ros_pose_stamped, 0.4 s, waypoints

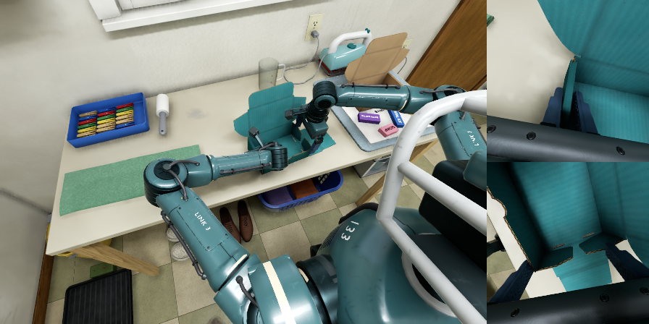R 497 -101 71, 9 1 -100, 100 -1 9, 110. L 517 86 36, 67 6 -74, 9 -100 0, 17. Base. Camera 74 258 705, 52 -15 -84, -31 -95 -2
right_pose: {position: {x: 0.4966, y: -0.1012, z: 0.0707}, orientation: {x: 0.711, y: 0.702, z: 0.035, w: 0.030}}
right_gripper: {position: 0.1099}
left_pose: {position: {x: 0.5167, y: 0.0862, z: 0.0361}, orientation: {x: -0.932, y: -0.039, z: -0.360, w: 0.016}}
left_gripper: {position: 0.0168}
base: {forward: 0.0000, left: 0.0000, turn_left: 0.000}

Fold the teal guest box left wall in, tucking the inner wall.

right_pose: {position: {x: 0.4967, y: -0.1011, z: 0.0607}, orientation: {x: 0.714, y: 0.699, z: 0.033, w: 0.029}}
right_gripper: {position: 0.1100}
left_pose: {position: {x: 0.5217, y: 0.0859, z: 0.0352}, orientation: {x: -0.935, y: -0.040, z: -0.352, w: 0.016}}
left_gripper: {position: 0.0167}
base: {forward: -0.0001, left: 0.0000, turn_left: 0.000}
